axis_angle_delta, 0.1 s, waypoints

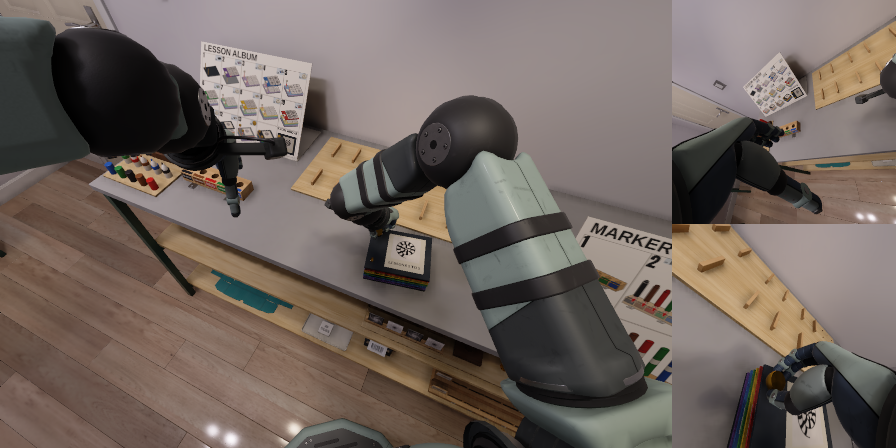R 554 -214 869, -1 1 -100, 60 -80 -1, 17, tips 10 25 104, 21 55 105, 5 54 104, -8 34 52. L 475 62 1153, 0 0 -100, -100 0 0, 81, tips 13 10 103, 18 -89 104, 3 -89 105, -11 -90 102. Base. Camera 128 -15 1458, 62 -13 -77, -21 -98 0

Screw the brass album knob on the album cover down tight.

right position: 0.0 0.0 -0.2; rotation: 0.01 0.04 -1.00 11.9; gripper: 0.3; thumb: 0.4 2.0 -0.7; index: -0.2 -1.1 -0.4; middle: 0.0 -0.8 -0.3; ring: 0.0 0.0 -0.1
left position: 0.1 0.0 0.0
base: 0.0 0.0 0.0
